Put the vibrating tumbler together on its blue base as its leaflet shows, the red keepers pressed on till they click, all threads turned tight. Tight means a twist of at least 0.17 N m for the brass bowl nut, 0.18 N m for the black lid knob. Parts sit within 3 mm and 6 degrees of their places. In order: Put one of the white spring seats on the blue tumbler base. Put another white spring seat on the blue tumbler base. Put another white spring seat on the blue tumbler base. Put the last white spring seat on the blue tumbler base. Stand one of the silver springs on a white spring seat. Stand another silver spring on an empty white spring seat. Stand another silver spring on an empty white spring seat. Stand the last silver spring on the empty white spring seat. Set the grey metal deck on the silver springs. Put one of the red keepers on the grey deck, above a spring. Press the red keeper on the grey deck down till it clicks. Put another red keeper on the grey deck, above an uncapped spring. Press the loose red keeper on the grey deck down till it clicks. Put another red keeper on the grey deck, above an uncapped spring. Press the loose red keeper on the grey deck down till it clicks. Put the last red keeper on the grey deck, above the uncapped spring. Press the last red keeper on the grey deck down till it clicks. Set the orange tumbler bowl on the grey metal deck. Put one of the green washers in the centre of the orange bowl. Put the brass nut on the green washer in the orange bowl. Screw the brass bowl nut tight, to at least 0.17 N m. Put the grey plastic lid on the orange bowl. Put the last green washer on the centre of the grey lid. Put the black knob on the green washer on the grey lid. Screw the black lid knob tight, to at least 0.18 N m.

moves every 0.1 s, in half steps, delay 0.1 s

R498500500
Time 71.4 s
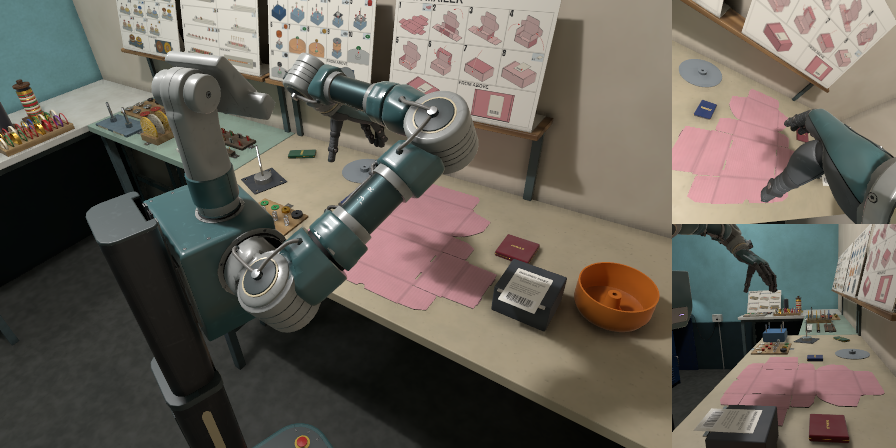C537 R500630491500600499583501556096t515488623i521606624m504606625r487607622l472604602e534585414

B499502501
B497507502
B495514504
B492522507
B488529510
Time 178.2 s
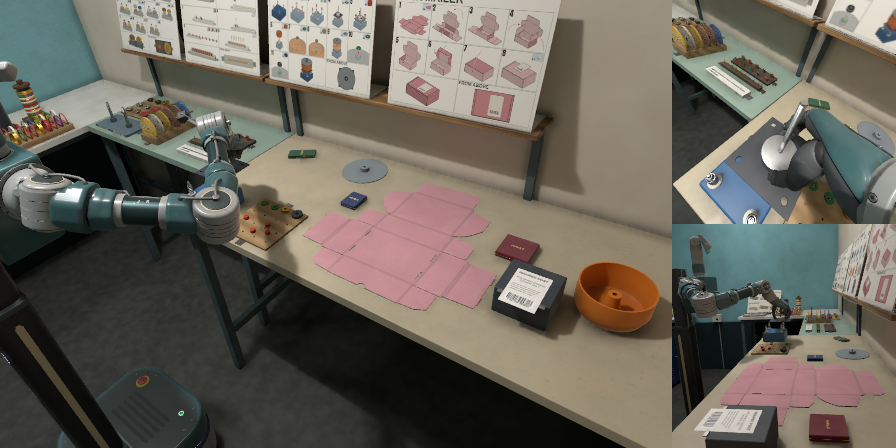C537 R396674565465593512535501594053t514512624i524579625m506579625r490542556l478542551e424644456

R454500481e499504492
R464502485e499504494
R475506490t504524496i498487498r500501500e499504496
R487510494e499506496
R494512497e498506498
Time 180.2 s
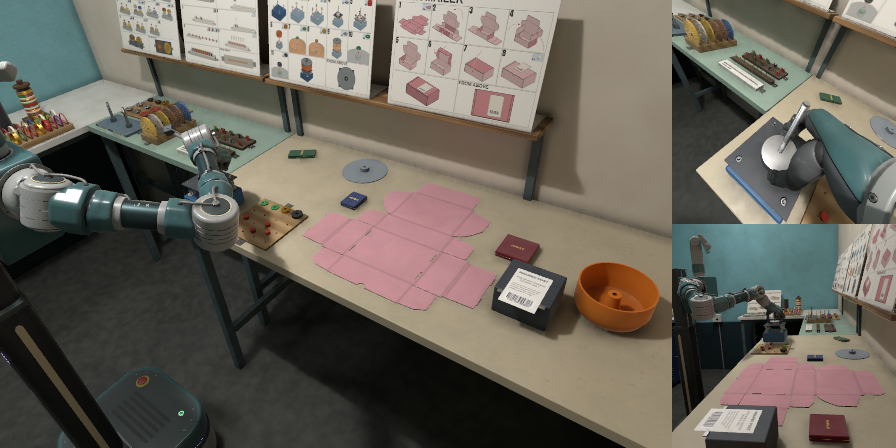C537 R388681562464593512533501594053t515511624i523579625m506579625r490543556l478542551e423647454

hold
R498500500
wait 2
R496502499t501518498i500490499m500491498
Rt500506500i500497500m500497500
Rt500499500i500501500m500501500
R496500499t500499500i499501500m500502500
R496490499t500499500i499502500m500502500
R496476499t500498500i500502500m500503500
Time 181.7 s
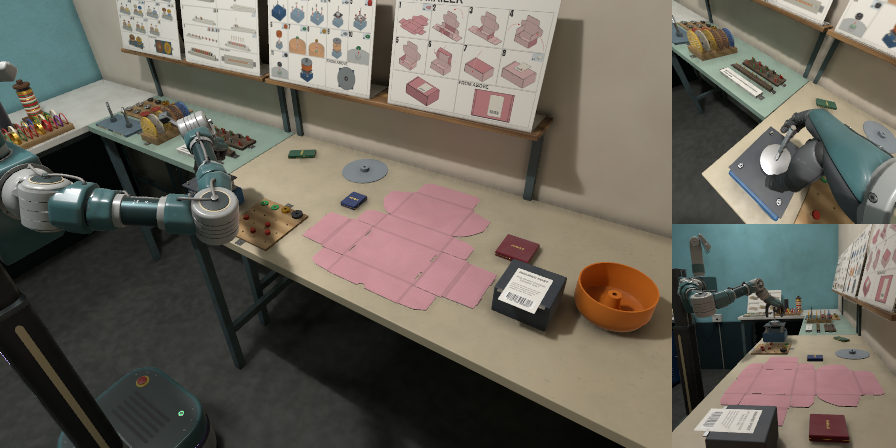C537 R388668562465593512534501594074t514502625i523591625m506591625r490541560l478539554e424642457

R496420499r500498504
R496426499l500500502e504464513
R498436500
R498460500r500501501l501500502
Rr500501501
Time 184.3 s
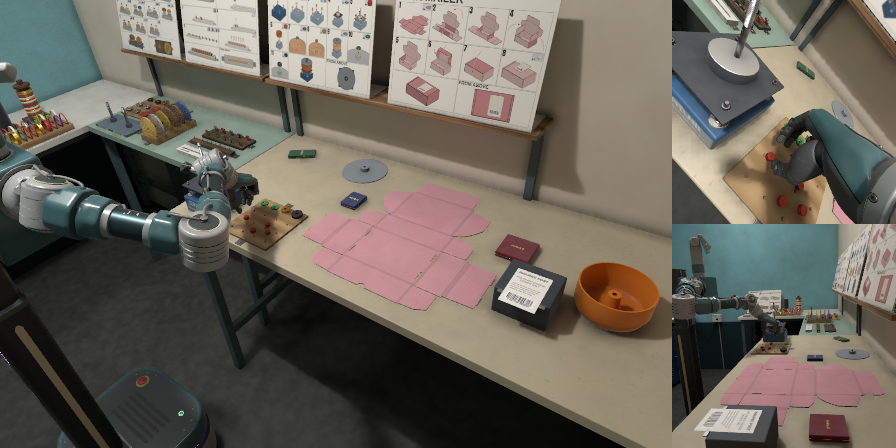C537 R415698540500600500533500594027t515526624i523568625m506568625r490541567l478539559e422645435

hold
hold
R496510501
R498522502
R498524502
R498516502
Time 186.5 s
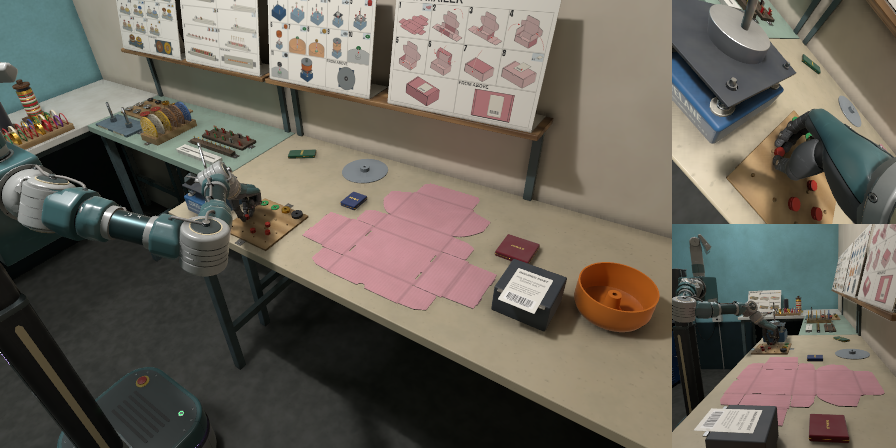C537 R415705540500600500533500594010t515533625i524558626m506558626r490541567l478539559e421647435

Rt500505498i499498499m500498498r500500499
Rt501510496i499497498m500497497r500500497l501500497
Rt501512496i499495498m500495497
Rr500500497
R496494499i499494498r500500497l501500498
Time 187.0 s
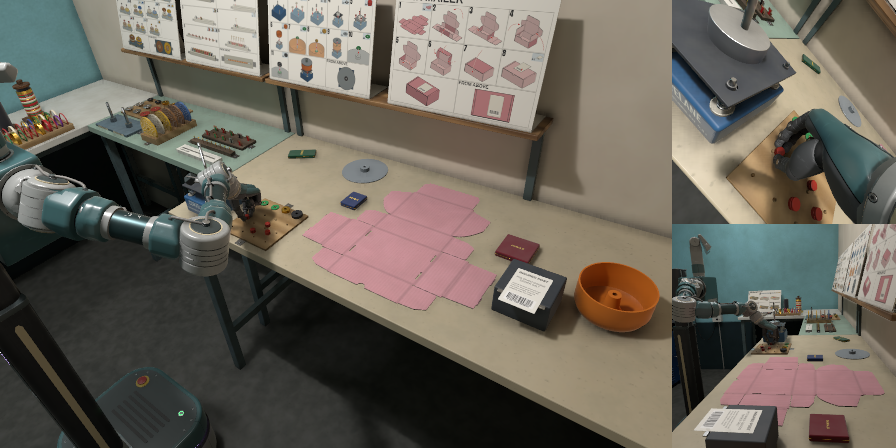C537 R415705540500600500533500594008t515535624i524558625m507558625r490540563l479539557e421647435

R496486499r500500497l501501498
R496480499r500500497l500500498
R496476501r500500497l500500498
R492470501500504500500
R488460502500510500500r500501497l500501498
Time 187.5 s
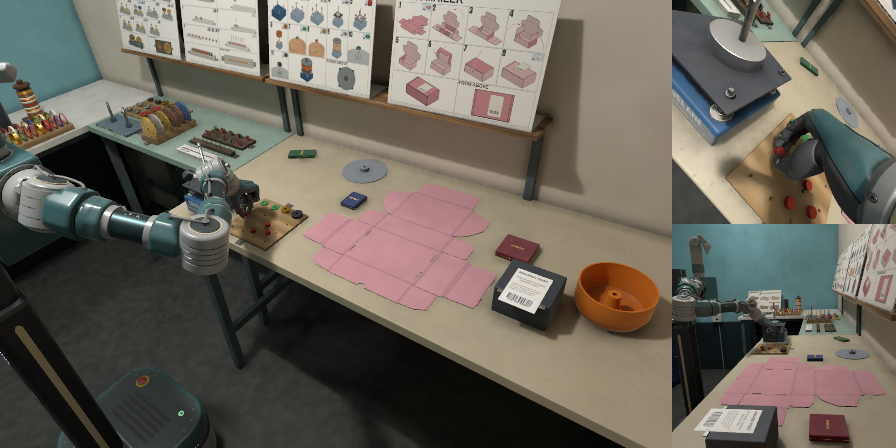C537 R414700540500600500534500594008t515535624i524558625m507558625r490540559l479540554e421646435

R481450503500522500500
R475438504500538500500
R469434508500548500500r499501498l500501499e509490546
R464436509500554500500e509494564
R456444510498556500500
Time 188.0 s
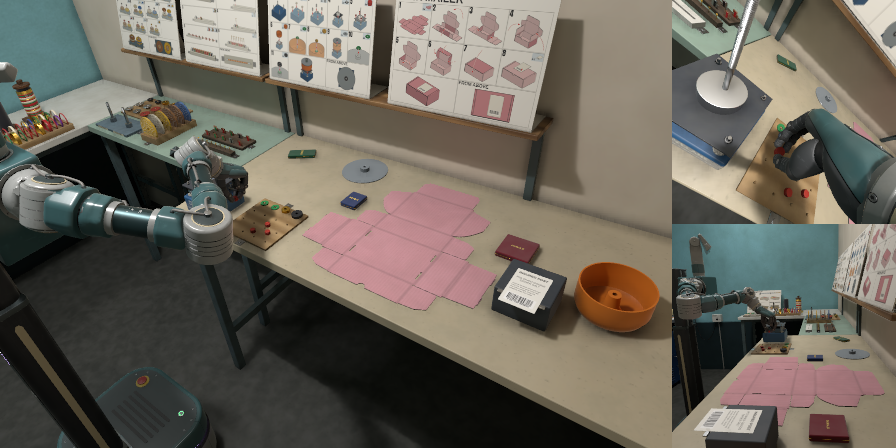C537 R408685541500600500564500577008t515535624i524558625m507558625r490542556l478541552e423644445

R444454512498556500500
R437462515500552500500
R433472514500544500500e491494602
R439484513498530500500e494474582
R450490511498514500500e496466558
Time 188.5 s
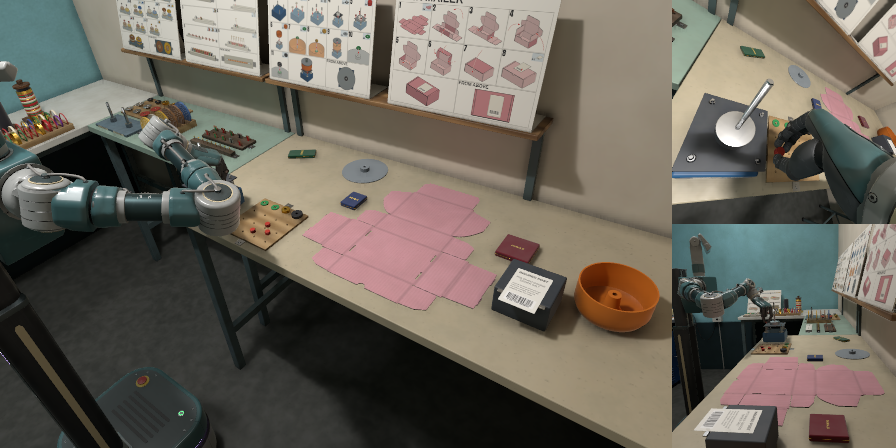C537 R394676545500600500589500545008t515535624i524558625m507558625r490542556l478541551e422643469

R467494505498504500500e497476532
R484496502e498488514
hold
hold
R496500499
R496504499
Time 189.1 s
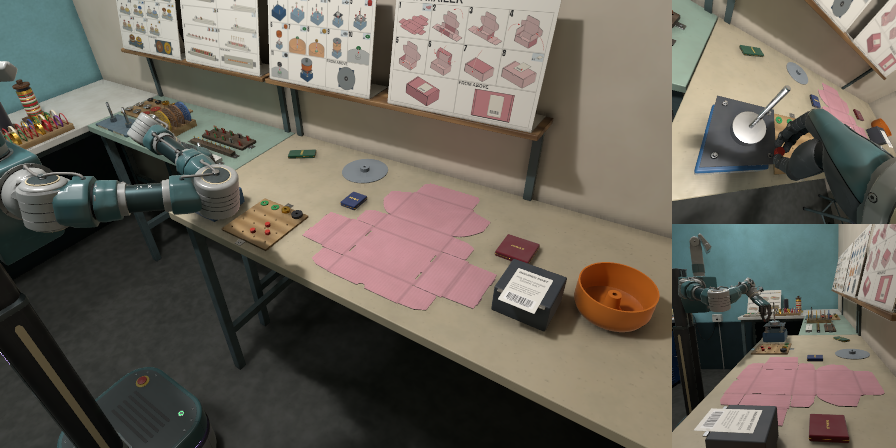C537 R390675545500600499590500544008t515535624i524558625m507558625r490542556l478541551e422640474

R496510501e500498498
R496514501e500490500
R496514501e502486498
R496512499e503486496
R496510499e503492494
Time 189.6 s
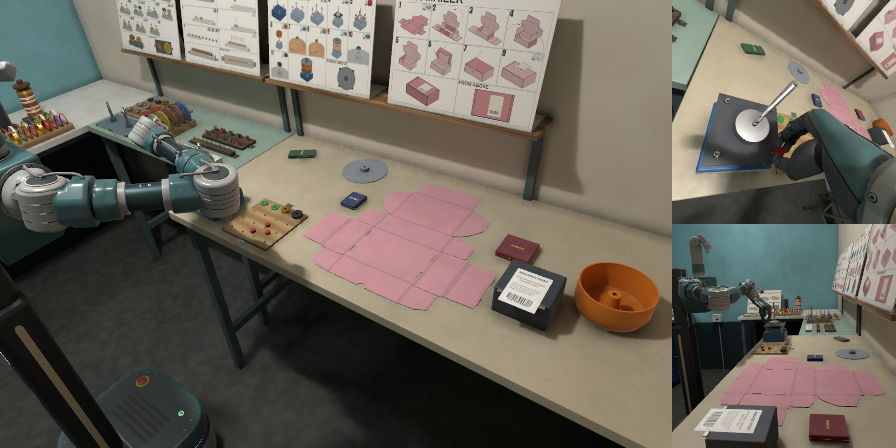C537 R389679546500600499590500544008t515535624i524558625m507558625r490542556l478541551e422638474

R496508499e503488496
R496508499e503488496
R498506500e500494498
R498508500e500496498
Re500498498
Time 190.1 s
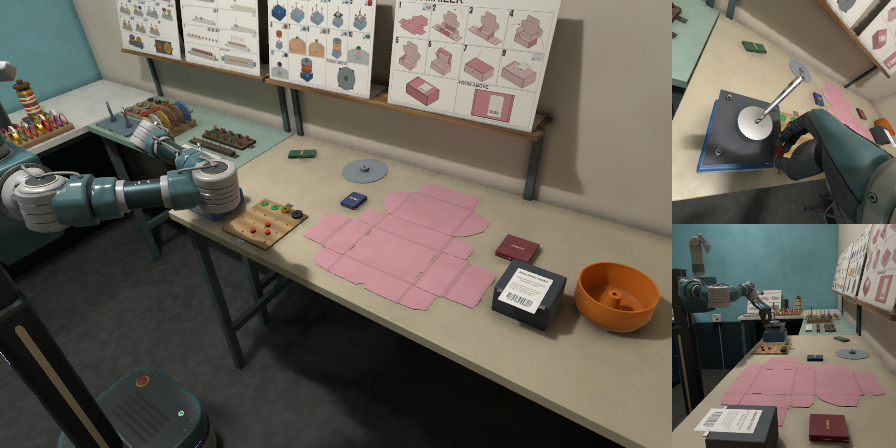C537 R389681546500600499590500544008t515535624i524558625m507558625r490542556l478541551e422636474

hold
hold
hold
Rt500505499i499497499m500498499r500501500
Rt501500500i500500501m500499500r500500499
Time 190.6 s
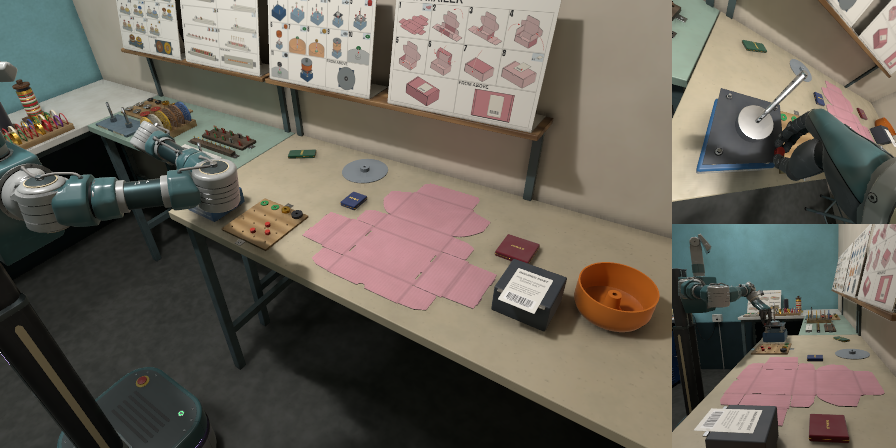C537 R389681546500600499590500544009t515534624i524558625m507558625r490542556l478541551e422636474

Rt500499500i500501500m500501500r500499500
Rt500499500i500502500m500502500r500499500
R496494499t500499500m500502500
R496488499i500502500m500502500r500501500
R496488499
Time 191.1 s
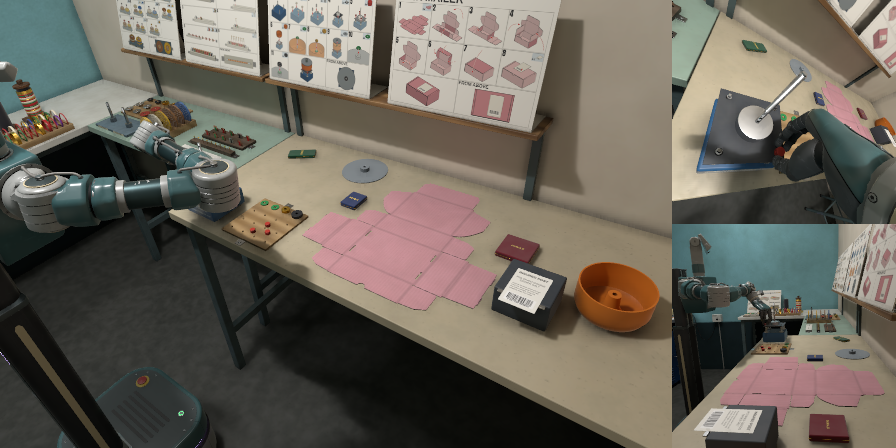C537 R389680546500600499590500544013t515532624i524560626m507560625r490541556l478541551e422635474

Ri500502500m500501500r500500501l500500501
Rm500501500r500500503
R498498500m500501500r500499503l501498505
Rt500502500i500496500m500497500r500499509l501498508
Rt500504500i500494500m500495500
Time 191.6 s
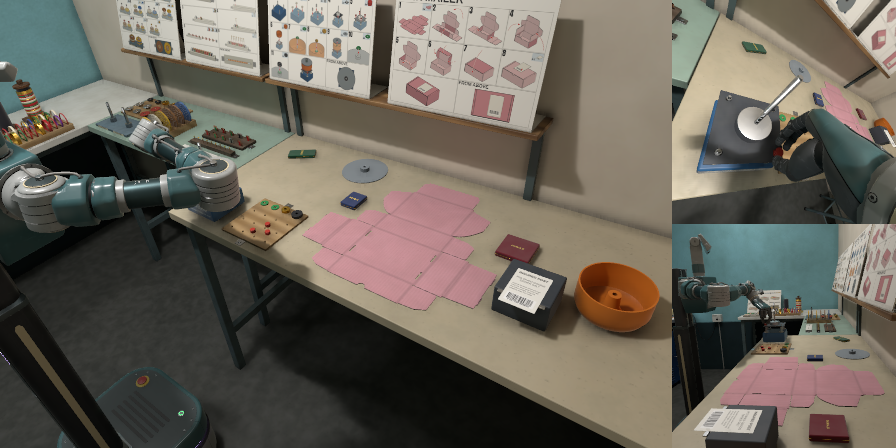C537 R389680546500600499590500544014t515532624i524561626m507561625r490541561l479539556e422635474

Rt500504500i500494500
Rt500504500i500494499m500495500
Rt500504500i500493499m499500500
R498504500t500506498i499496498m499497498r500500499l500500499
R496508499t500507498i499498499m499496498r500500498l500500498
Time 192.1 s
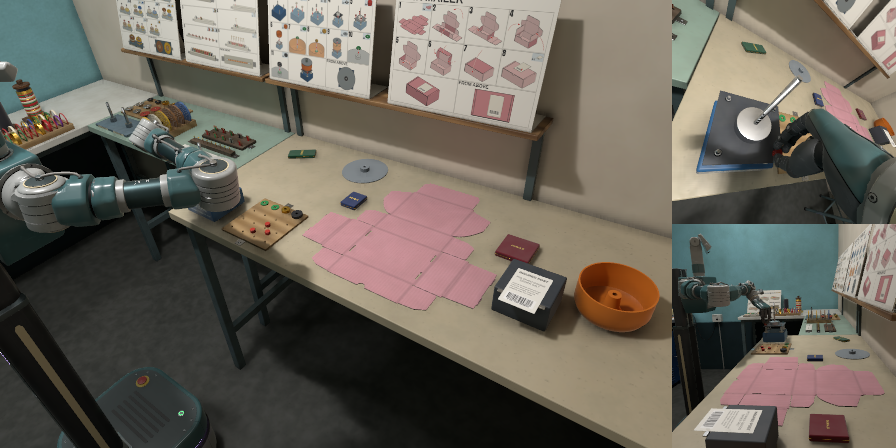C537 R389680546500600500590500544004t515536625i524553625m506557625r490540566l479539560e422635474

R498510500t501508498i499497499m500495499r500500497
R498512500t501507498i499496499l500500498
R498514500
R496516499m500495498
hold
